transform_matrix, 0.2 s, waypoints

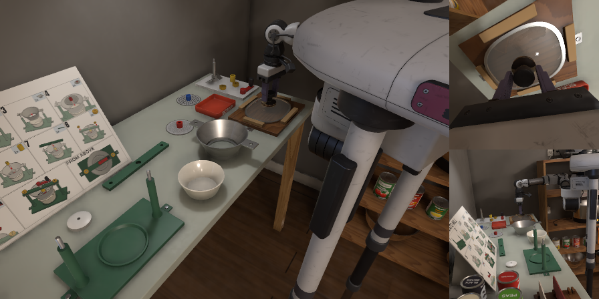R 642 -156 875, 0 0 -100, -20 98 0, 47. Base. Camera -64 517 1360, 66 -44 -61, -56 -83 1
matrix: -0.979 -0.204 0.002 0.642 -0.204 0.979 0.000 -0.156 -0.002 -0.001 -1.000 0.875; gripper: 0.047
base: 0.000 0.000 0.000

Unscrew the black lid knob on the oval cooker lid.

matrix: -0.782 0.624 0.003 0.641 0.624 0.782 -0.004 -0.156 -0.005 -0.001 -1.000 0.875
base: 0.000 0.001 0.000
